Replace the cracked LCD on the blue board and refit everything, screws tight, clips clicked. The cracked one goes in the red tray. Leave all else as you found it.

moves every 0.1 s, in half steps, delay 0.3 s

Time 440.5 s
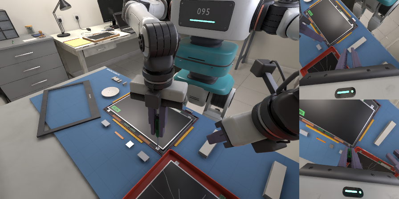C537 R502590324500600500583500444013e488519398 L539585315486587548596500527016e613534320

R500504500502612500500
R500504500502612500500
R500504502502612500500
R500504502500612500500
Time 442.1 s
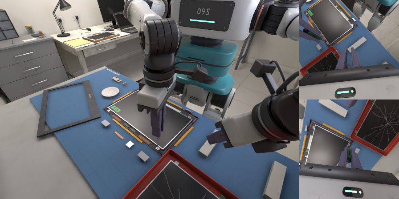C537 R502589324500600500477500403013e488517398 L539585315486587548596500527016e613534320

R500500500500388500500
R498500500500390500500
R498500500500390498500
R500500500500388498500
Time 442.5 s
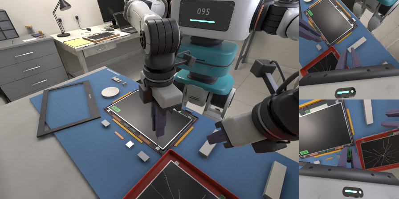C537 R502589324500600501557501418013e488518398 L539585315486587548596500527016e613534320

R500500500500388500500
R500500500500390500500
R500500500500390500500
R498500500500390500500
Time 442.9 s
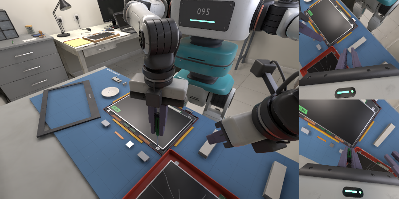C537 R502589324500600500599500487013e487519398 L539585315486587548596500527016e613534320

R498500500500388500500
R500500500500388500500
R502500500500390500500
R500500500502390500500
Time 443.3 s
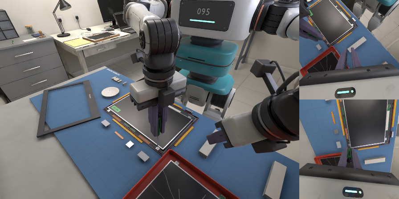C537 R502589324500600500576500565013e487520398 L539585315486587548596500527016e613534320

R500500498502388500500
R502500498500388500500
R500500500500390500500
R498500500500390500500
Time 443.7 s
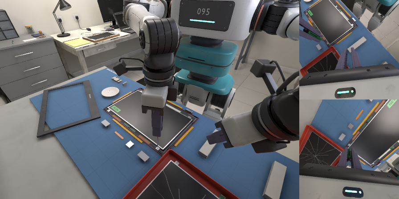C537 R502589324500600501503499600013e488521398 L539585315486587548596500527016e613534320

R500500500500388500500
R500500500500388500500
R502498500500390500500
R502498500500398500500
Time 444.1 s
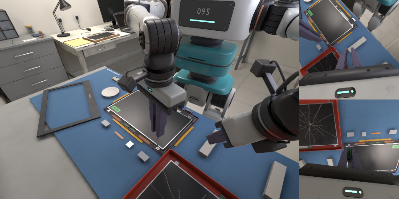C537 R502589324500600500428500569013e487522398 L539585315486587548596500527016e613534320

R500500500500434500500
hold
hold
hold
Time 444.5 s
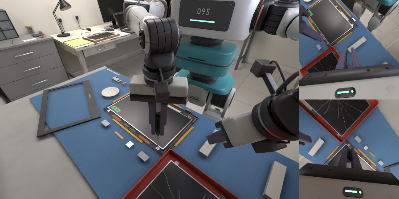C537 R502589324500600500400500499013e487522398 L539585315486587548596500527016e613534320

R500508500
R500516500500506500500
R500512500500546500500
R500506500500588500500e502494498
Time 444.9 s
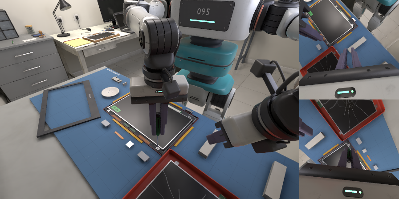C537 R502589324500600500400500495013e487522398 L539585315486587548596500527016e613534320

R500506500500608500500
R498506500500612500500
R498506500500612500500
R498506500502612500500
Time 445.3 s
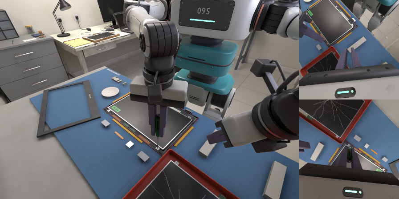C537 R502590324500600500412500547013e487521398 L539585315486587548596500527016e613534320

R498506500502612500500
R500506502500612502500
R500506502500612502500
R498506502500612500500
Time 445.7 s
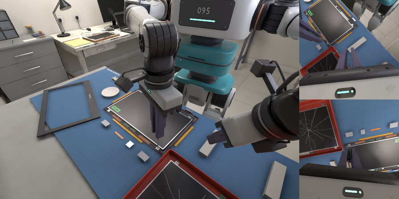C537 R502590324500600500476500597013e488521398 L539585315486587548596500527016e613534320

R498506502500614500500
R498506502500614500500
R500506502502612500500
R500506502502612500500
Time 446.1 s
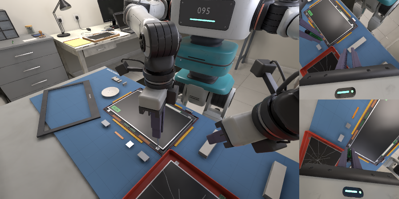C537 R502590324500600500556500583013e487521398 L539585315486587548596500527016e613534320

R500506502502612500500
R500506502502612500500
R500506502502612500500
R502506502502612502500
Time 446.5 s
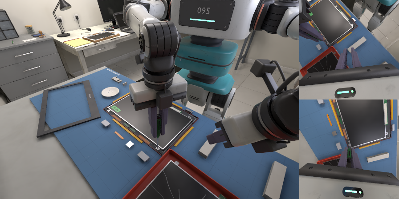C537 R502590324500600500599500514013e487520398 L539585315486587548596500527016e613534320

R502506502502612502500
R502506502500612500500e502490500
R500506502500612500500
R500506502500612500500
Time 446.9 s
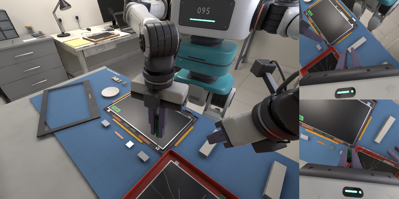C537 R502590324499600500577501436013e488520398 L539585315486587548596500527016e613534320

R502506500502612500500
R500506500502612500500
R500506500500614500500
R500506500500614500500
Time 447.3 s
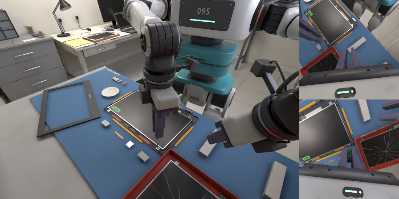C537 R502590324499600500505500400013e488518398 L539585315486587548596500527016e613534320

R500506500500612500500
R500504500500604500500
R500498500500566500500
R500490500500516500500
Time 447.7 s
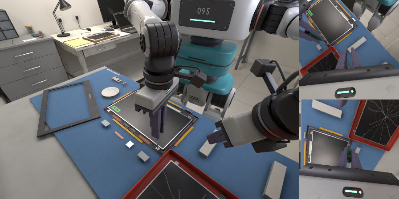C537 R502590324500600500429500430013e489517398 L539585315486587548596500527016e613534320

R500490500500458500500
R502494502500414500500
R500500502500394500500
R500500500500390500500
